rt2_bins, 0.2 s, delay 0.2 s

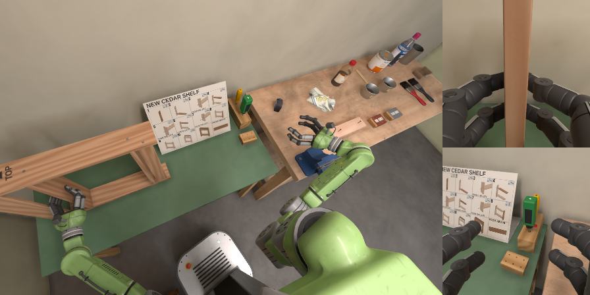R 360 -582 337, 93 17 -34, 18 -98 -1, 71, tips 18 -44 147, 18 44 147, -18 44 147, -18 -43 146. L 670 312 212, 98 -19 -1, -19 -98 0, 9, tips 19 11 146, 18 -13 146, -18 -13 146, -18 12 145. Base. Camera 230 11 1035, 29 -33 -90, -58 -81 11

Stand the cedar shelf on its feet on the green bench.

0 128 128 128 128 128 128 110 128 128 128 128 128 128 128 128 128 128 128 128 131 117 143 138 126 124 255 128 128 128 128 128 128 128 128 128 128 128 128 128 128 128
